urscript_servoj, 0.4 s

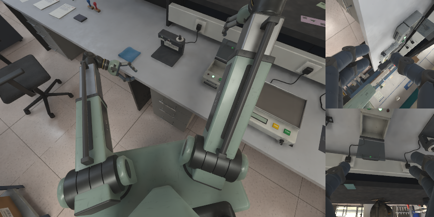R joints 30 125 70 0 -98 -90, 493 -423 679, 39 -23 -89, 50 87 0, 90, tips 0 -54 146, 12 53 147, -12 53 147. L joints 9 81 194 57 -103 108, 609 60 395, -16 -86 -49, 50 -50 71, 31, tips 0 25 145, 12 -23 146, -12 -23 146. Torso joints 593. Camera 22 -12 1054, 44 -8 -89, -18 -98 0
servoj([0.5167, 2.1888, 0.070, -0.0055, -1.7191, -1.5670]) # right
rq_move(73) # right
set_thumb([0.000, -0.054, 0.146]) # right
set_index([0.012, 0.053, 0.147]) # right
set_middle([-0.012, 0.053, 0.147]) # right
servoj([0.1651, 1.4109, 0.194, 0.9947, -1.7908, 1.8798]) # left
rq_move(192) # left
set_thumb([0.000, 0.025, 0.145]) # left
set_index([0.012, -0.023, 0.146]) # left
set_middle([-0.012, -0.023, 0.146]) # left
set_torso([0.593])

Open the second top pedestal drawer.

servoj([0.5171, 2.1867, 0.070, -0.0060, -1.7174, -1.5674]) # right
rq_move(72) # right
set_index([0.012, 0.054, 0.147]) # right
set_middle([-0.012, 0.054, 0.147]) # right
servoj([0.1654, 1.4096, 0.194, 0.9941, -1.7904, 1.8785]) # left
set_index([0.012, -0.024, 0.146]) # left
set_middle([-0.012, -0.024, 0.146]) # left
set_torso([0.545])
